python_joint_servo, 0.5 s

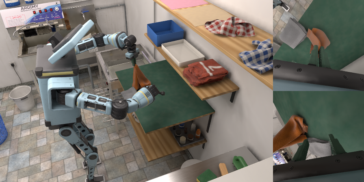R joints 86 34 -89 69 -60 56 25, 575 -128 973, 7 67 -74, -6 -74 -67, 56. L joints 100 22 -78 78 -96 99 -3, 544 115 1119, 9 0 -100, 85 53 7, 5. Torso joints 509. Base. Camera 157 -1357 2092, 20 75 -64, 95 -30 -5
right.servo_j([1.507, 0.600, -1.556, 1.198, -1.046, 0.974, 0.432])
right.gripper.move(0.056)
left.servo_j([1.754, 0.377, -1.365, 1.353, -1.675, 1.730, -0.055])
left.gripper.move(0.005)
torso.move(0.509)
base.move(0.000, 0.000, 0.000)

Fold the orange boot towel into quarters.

left.servo_j([1.709, 0.534, -1.350, 1.636, -1.677, 1.726, 0.214])
left.gripper.move(0.006)
